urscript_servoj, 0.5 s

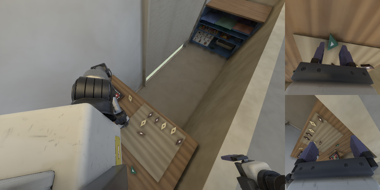R joints 84 29 -79 107 88 -99 78, 480 -81 1245, 0 0 -100, 0 -100 0, 94. L joints -22 57 -62 131 2 -71 24, 50 246 872, 0 0 -100, 77 63 0, 44. Torso joints 538. Base. Camera 170 63 1668, 8 46 -88, 99 -16 0
servoj([1.4714, 0.5038, -1.3836, 1.8750, 1.5283, -1.7296, 1.3597]) # right
rq_move(0) # right
servoj([-0.3878, 0.9910, -1.0741, 2.2819, 0.0390, -1.2433, 0.4102]) # left
rq_move(136) # left
set_torso([0.538])
set_base([0.000, 0.000, 0.0000])

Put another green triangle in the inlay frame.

servoj([-0.3813, 0.9807, -1.0737, 2.2545, 0.0435, -1.2267, 0.4042]) # left
set_base([0.000, 0.000, -0.0002])
